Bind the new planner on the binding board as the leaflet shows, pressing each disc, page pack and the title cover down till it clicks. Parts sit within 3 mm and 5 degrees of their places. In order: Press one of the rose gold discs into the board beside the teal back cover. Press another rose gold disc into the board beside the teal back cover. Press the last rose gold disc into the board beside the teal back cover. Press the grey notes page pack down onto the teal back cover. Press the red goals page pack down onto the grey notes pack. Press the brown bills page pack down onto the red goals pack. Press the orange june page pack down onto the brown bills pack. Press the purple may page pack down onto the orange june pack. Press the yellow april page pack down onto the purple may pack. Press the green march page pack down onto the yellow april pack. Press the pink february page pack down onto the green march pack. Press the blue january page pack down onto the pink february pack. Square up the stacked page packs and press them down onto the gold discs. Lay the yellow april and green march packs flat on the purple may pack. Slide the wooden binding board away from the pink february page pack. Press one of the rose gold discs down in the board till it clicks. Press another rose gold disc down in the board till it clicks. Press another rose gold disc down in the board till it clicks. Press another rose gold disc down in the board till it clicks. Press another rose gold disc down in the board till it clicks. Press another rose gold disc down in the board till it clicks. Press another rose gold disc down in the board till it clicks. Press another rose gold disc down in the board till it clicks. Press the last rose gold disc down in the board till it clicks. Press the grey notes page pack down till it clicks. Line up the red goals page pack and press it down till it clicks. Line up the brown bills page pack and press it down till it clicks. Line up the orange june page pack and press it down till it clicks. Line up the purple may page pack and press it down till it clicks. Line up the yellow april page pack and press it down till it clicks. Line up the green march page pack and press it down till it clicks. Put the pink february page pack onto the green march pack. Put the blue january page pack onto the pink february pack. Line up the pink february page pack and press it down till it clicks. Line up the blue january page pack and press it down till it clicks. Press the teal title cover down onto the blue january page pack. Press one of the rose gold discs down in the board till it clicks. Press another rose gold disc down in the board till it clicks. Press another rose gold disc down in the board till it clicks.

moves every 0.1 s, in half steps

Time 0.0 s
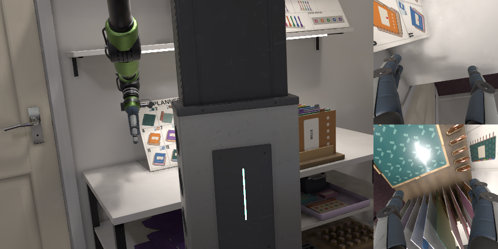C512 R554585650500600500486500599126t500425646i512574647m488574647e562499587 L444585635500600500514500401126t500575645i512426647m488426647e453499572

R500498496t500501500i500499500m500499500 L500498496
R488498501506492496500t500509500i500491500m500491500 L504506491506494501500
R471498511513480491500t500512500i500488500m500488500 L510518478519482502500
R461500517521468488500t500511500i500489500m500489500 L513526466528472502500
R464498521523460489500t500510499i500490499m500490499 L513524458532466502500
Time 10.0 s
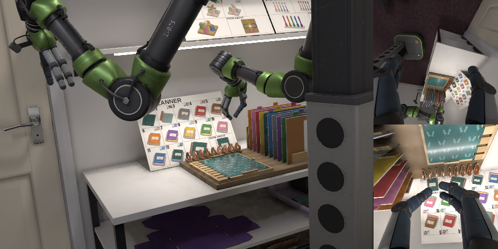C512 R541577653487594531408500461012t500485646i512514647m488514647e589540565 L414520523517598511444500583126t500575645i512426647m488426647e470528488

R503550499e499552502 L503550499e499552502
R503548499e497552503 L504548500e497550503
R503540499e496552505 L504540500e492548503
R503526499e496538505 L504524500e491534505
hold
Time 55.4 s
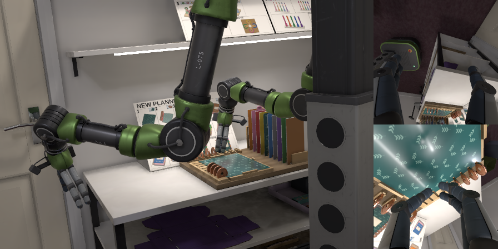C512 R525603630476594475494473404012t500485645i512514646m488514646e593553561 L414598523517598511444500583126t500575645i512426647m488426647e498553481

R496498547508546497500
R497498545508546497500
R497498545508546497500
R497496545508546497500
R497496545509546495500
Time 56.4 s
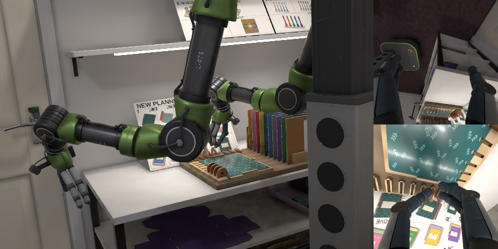C512 R522602650473596505433485427012t500485645i512514646m488514646e583549570 L414598523517598511444500583126t500575645i512426647m488426647e498553481

R497498545508546497500
R497498545508546497500
R496504542508542497500
R497512536505536498500
R497528525503526497500
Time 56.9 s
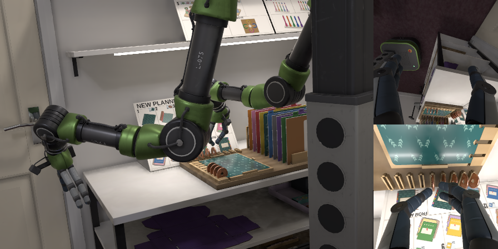C512 R521603660479596518413490452012t500485645i512514646m488514646e576544578 L414598523517598511444500583126t500575645i512426647m488426647e498553481

R500542513
R502540505
R503532499
hold
R503506499
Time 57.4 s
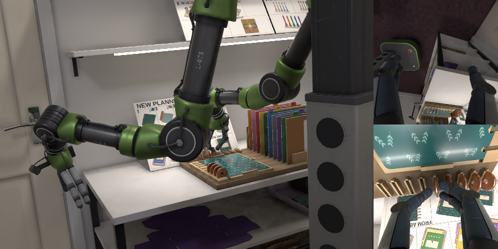C512 R521611662481596519410491457012t500485645i512514646m488514646e574542580 L414598523517598511444500583126t500575645i512426647m488426647e498553481

hold
hold
Rt500503500i500497500m500497500
Rt500504500i500496500m500496500
Rm500496500
Rt500504500i500496500m500496500
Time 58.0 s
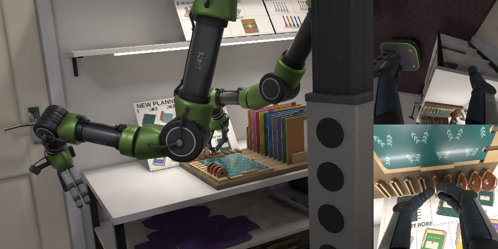C512 R521611662481596519410491457005t500488645i512510646m488510646e574542580 L414598523517598511444500583126t500575645i512426647m488426647e498553481

Rt500504500i500496500m500496500
Rt500504500i500495500m500495500
Rt500504498i500496498m500496498
Rt500516492i500488494m500488494
Rt500525484i500480489m500480489
Rt500527482i500478488m500478488
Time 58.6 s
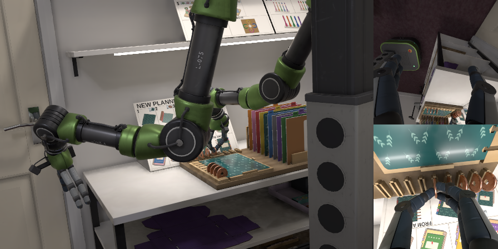C512 R521611662481596519410491457000t500492644i512508646m488508646e574542580 L414598523517598511444500583126t500575645i512426647m488426647e498553481

R503496499t500527483i500477488m500478488
R503484499t500526484m500477488
R503470499
R503454495502496501500
R503450488500490500500
